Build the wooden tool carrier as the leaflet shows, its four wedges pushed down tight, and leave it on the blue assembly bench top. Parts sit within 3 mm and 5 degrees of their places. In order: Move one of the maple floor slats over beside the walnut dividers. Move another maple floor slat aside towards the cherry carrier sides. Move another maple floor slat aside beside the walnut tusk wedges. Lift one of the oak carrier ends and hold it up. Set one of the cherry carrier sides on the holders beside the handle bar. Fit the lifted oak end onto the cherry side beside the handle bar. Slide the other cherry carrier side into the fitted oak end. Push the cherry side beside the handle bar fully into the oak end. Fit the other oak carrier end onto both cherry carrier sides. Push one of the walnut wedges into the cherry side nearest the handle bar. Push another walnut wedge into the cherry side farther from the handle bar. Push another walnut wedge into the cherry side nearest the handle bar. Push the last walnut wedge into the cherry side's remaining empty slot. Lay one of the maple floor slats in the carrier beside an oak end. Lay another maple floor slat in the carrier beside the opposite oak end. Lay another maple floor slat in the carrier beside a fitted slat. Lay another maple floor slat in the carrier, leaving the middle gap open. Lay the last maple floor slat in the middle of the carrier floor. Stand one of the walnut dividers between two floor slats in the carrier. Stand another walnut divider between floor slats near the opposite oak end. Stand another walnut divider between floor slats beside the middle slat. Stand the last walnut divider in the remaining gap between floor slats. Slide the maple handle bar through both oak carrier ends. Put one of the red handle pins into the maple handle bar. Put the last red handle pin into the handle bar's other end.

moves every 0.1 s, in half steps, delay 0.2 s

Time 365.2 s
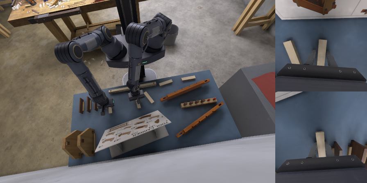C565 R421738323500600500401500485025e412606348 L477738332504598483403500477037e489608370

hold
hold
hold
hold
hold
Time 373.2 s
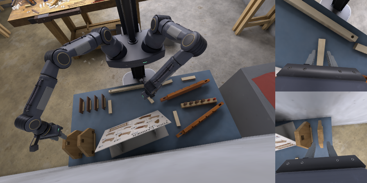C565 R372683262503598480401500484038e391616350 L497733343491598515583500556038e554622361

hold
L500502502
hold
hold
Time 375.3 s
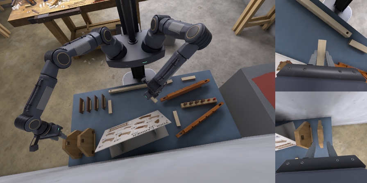C565 R372683262503598479401500484038e391616350 L506720335489599513574500567025e562615368

L609492424500452500500
L612498435500452500500e538528513
L616504443498450500500
L620510454498446499500
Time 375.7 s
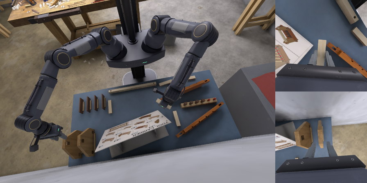C565 R372683262503598480401500484038e391616350 L528718318485598509549500587025e570618371

L624516469500442498500
L622524486500442498500
L617536500500444500500
L590552507500458500500
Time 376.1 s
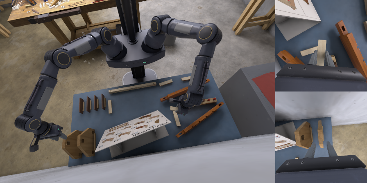C565 R372683262503598479401500484038e391616350 L553721309483599502512500599025e577623375

L555568507500474500500
R500500502 L523568502500488498500
L505552503
L500528502
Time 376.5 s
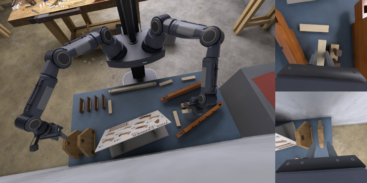C565 R373683262503598479401500484038e391616350 L568730310482598498487499599025e581629376

hold
L500500502498500500500
hold
hold
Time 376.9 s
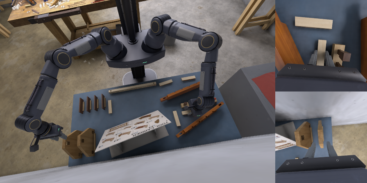C565 R373683262503598479401500484038e391616350 L569738310483599498485500599025e581634375

R502514500
R503530495
R502550493
R504560491
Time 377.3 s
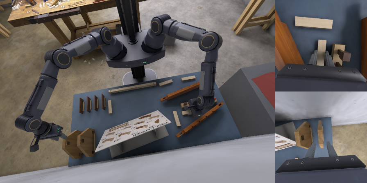C565 R373685262503598480401500484038e391618349 L569738310483599497485500599025e581634375

R503562489
R504558491
R502544493
R501528498
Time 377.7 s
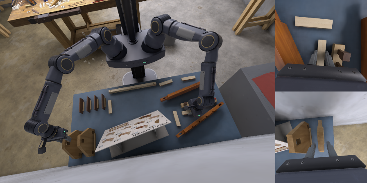C565 R373696259503598480401500484038e391624346 L569738310483599497485500599025e581634375

R500512500
R500502502
hold
hold
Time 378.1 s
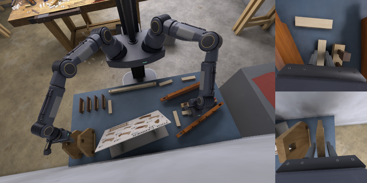C565 R373703258503598480401500484038e391630345 L569738310483599497485500599025e581634375

R500498502500502500462 L500500502500500500513
hold
R501498504
hold
hold
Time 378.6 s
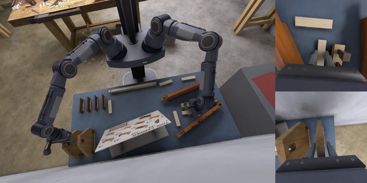C565 R373703258503598480401500485038e392630344 L569738310483599497485500599025e581634375

hold
hold
hold
hold
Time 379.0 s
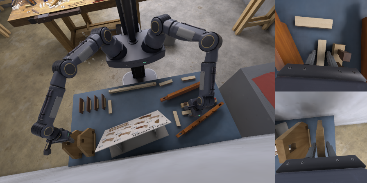C565 R374703258503598480401500485020e392630345 L569738310483599497485500599038e581634375

hold
R501494504 L500494502
R501478504 L502478501
R501454504 L507456502
R501422506 L516426498500494498500
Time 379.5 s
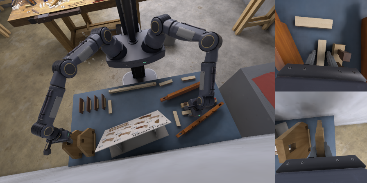C565 R373703258503598480401500485018e392629345 L569738310483599497485500599038e581634375

R504402509 L525406492501484494500
R509390518 L541396473503472489500
R515388527 L553406458505462486500e473476484
R520384538 L559446446506456484500e469516465
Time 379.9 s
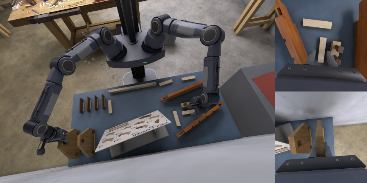C565 R374688259503598480401500485018e392620347 L573722308486599497478500597038e580622378

R526386547 L551496448508458484500
R528382557 L534522461507470488500
R531382560 L517524477504482493500
R542392568 L507516494501492496500
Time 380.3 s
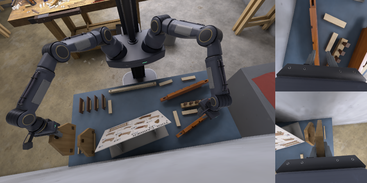C565 R378665267503598480401500485018e394601357 L584714297498600499450500587038e573628370

R553408573 L502506500500496498500
R571440579
R587474584
R597518577
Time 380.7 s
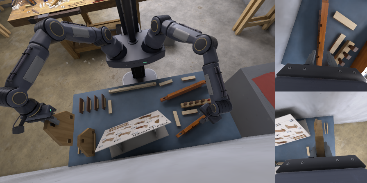C565 R388644280503598479401500485018e397585373 L585716295500600500445500584038e572631368

R595548569
R592572562
R584578557
R582584558
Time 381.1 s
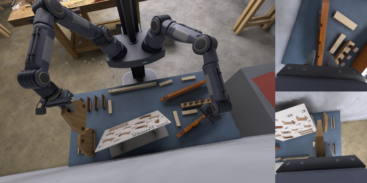C565 R405648293502598479401499485018e399577383 L585717295500600500445500584038e571631368

R579586563
R572584565
R568586568
R562588569
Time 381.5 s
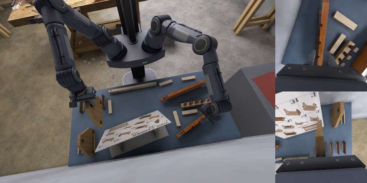C565 R422666305502598479401499485018e401575386 L585717295500600500445500584038e571631368

R559590574
R553586573e529508468
R543578568
R532564554
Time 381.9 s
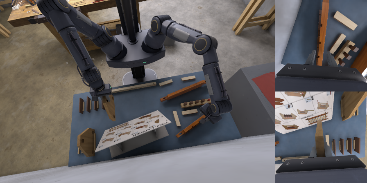C565 R436685319503598479401500485018e406575383 L585717295500600500445500584038e571631368

R522552540
R512536522
R502524510
R499510502
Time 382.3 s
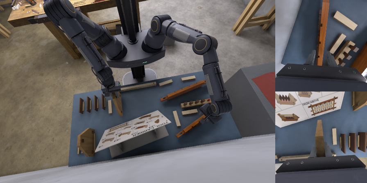C565 R444700330503598480401500485018e416577376 L585717295500600500445500584038e571631368

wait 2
R498498500
hold
L497498503
hold
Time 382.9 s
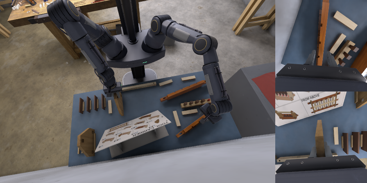C565 R444703331503598480401500485018e417578374 L585717295500600500445500584038e571631368

hold
hold
L499514502
L499530502
L499546502
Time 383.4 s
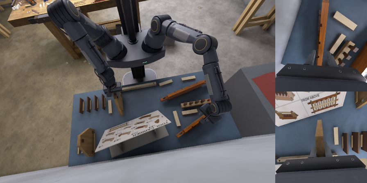C565 R444703331503598480401500485018e417578374 L585718295500600500445500584038e571631368

L500546500
L498542500
L498526500
L499512502
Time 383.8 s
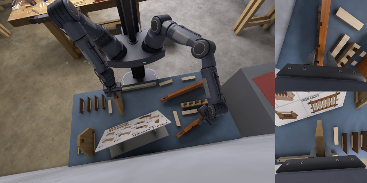C565 R444703330503598480401500485018e417578374 L585726295500600501445499584038e571636367

L499502502
hold
hold
L499498502500502500462
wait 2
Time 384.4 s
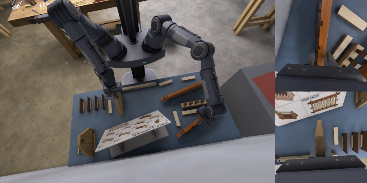C565 R444703330503598480401500485018e417578374 L585729295500600500445500584038e571639366

hold
hold
hold
hold
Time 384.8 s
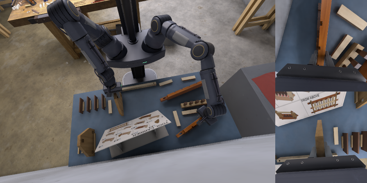C565 R444703330503598480401500485018e417578374 L585729295500600500446500584020e571639366

hold
L499486502
L499468502
L497440505
L497414513
L494402532498504500500
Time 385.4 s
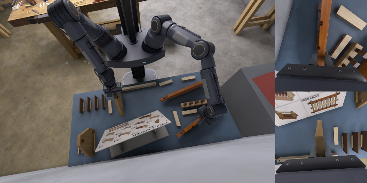C565 R444703330503598480401500485018e417578374 L585726295500600501446499584020e571635367

L487406557500508500500
L479424583500512500500
L468442603500514500500
L452458615500516500500e514410583
